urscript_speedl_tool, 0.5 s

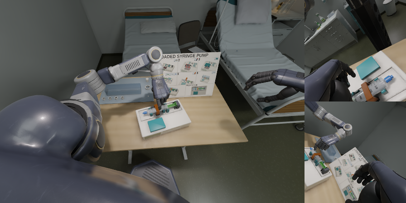R 387 308 261, -23 94 25, -65 -34 68, 47, tips 15 16 124, 21 78 126, 4 77 125, -13 78 122, -28 80 109. L 27 475 336, 1 100 1, -30 0 96, 41, tips 15 -8 124, 15 -85 126, 6 -43 74, -10 -40 66, -21 -39 59. Base. Head 26 54. Camera 1494, 0 81 59, 100 0 0

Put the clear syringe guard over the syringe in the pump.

speedl(in_tool([0.000, 0.000, 0.000, 0.00, 0.00, 0.00]), a=5) # right
rq_move(130) # right
set_thumb([0.000, 0.000, 0.000]) # right
set_index([0.000, 0.000, 0.000]) # right
set_middle([0.000, 0.000, 0.000]) # right
set_ring([0.000, 0.000, 0.000]) # right
set_little([0.000, 0.000, 0.000]) # right
speedl(in_tool([0.000, 0.000, 0.000, 0.00, 0.00, 0.00]), a=5) # left
rq_move(95) # left
set_thumb([0.000, 0.024, 0.000]) # left
set_index([0.010, -0.026, 0.000]) # left
set_middle([-0.002, -0.028, 0.069]) # left
set_ring([0.000, 0.000, 0.000]) # left
set_little([0.000, 0.000, 0.000]) # left
set_base([0.000, 0.000, 0.000])
set_head([0.00, 0.00])
